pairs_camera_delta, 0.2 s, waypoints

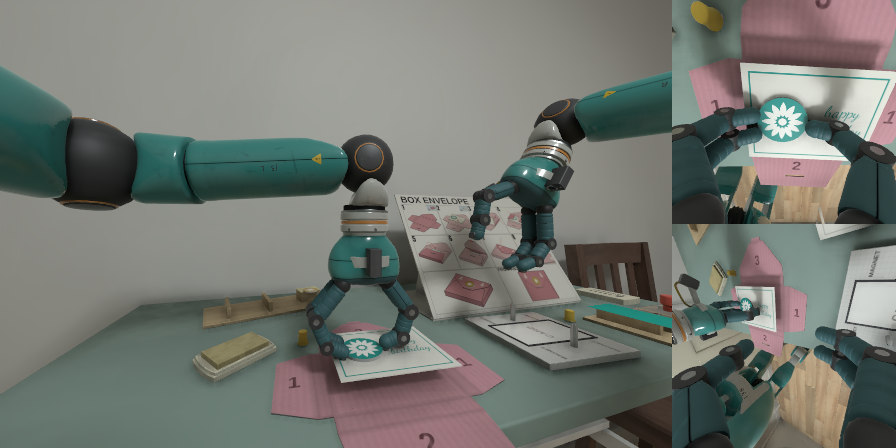R 237 35 347, -54 83 -14, 81 56 19, 66, tips 0 -42 142, 12 41 143, -12 41 143. L 35 160 298, 0 100 0, 98 0 20, 43, tips 0 30 130, 12 -31 131, -12 -30 131. Base. Head 9 0. Camera 190, 0 -100 0

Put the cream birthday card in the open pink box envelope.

R: position x=+0 y=+0 z=+0 grip=+1 thumb thumb_x=+0 thumb_y=+0 thumb_z=+0 index index_x=+0 index_y=+0 index_z=+0 middle middle_x=+0 middle_y=+0 middle_z=+0 | L: position x=+0 y=+14 z=-2 rotation rx=+0.0 ry=+1.0 rz=+0.0 grip=-15 thumb thumb_x=+0 thumb_y=-8 thumb_z=-3 index index_x=+0 index_y=+7 index_z=-2 middle middle_x=+0 middle_y=+7 middle_z=-2 | base forward=+0 left=+0 turn_left=+0.0 | head pan=-0.1 tilt=+0.1
